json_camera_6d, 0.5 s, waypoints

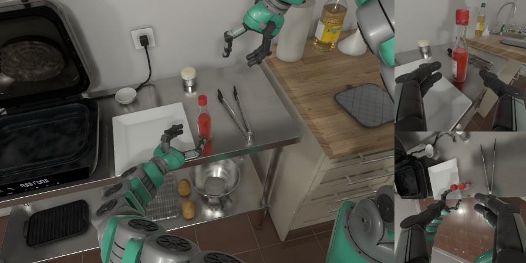R 110 -196 710, -37 50 78, 92 12 36, 54, tips 0 -36 146, 12 34 147, -12 34 147. L -20 13 858, 55 -53 65, 84 37 -40, 70, tips 0 45 145, 12 -43 147, -12 -43 147. Camera 746, -7 -65 -76
{"right": {"position": [0.110, -0.196, 0.710], "rotation": [-0.082, -0.859, 0.506, 0.925, 0.123, 0.360], "gripper": 0.054, "thumb": [0.000, -0.036, 0.146], "index": [0.012, 0.034, 0.147], "middle": [-0.012, 0.034, 0.147]}, "left": {"position": [-0.020, 0.013, 0.858], "rotation": [0.035, -0.764, -0.644, 0.837, 0.374, -0.399], "gripper": 0.070, "thumb": [0.000, 0.045, 0.145], "index": [0.012, -0.043, 0.147], "middle": [-0.012, -0.043, 0.147]}}

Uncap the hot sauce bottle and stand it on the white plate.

{"right": {"position": [0.085, -0.196, 0.717], "rotation": [0.031, -0.840, 0.542, 0.940, 0.208, 0.268], "gripper": 0.054, "thumb": [0.000, -0.036, 0.146], "index": [0.012, 0.035, 0.147], "middle": [-0.012, 0.035, 0.147]}, "left": {"position": [0.017, -0.025, 0.901], "rotation": [0.035, -0.764, -0.644, 0.839, 0.373, -0.397], "gripper": 0.053, "thumb": [0.000, 0.035, 0.146], "index": [0.012, -0.034, 0.147], "middle": [-0.012, -0.034, 0.147]}}
